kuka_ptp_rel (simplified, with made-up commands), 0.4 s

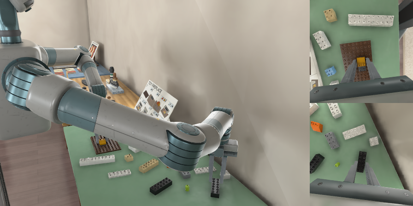R joints 66 47 -76 83 -105 84 -12, 657 -372 53, 0 0 -100, 72 -70 0, 29. L joints 84 43 -119 134 62 -70 0, 395 196 37, 0 0 -100, -99 13 0, 38. Torso joints 723. Base. Camera 19 -996 675, 47 81 -34, 86 -50 0

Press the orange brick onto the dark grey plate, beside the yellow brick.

L: PTP_REL {A1 2.12, A2 -0.54, A3 2.35, A4 0.95, A5 3.85, A6 -1.70, A7 3.54}
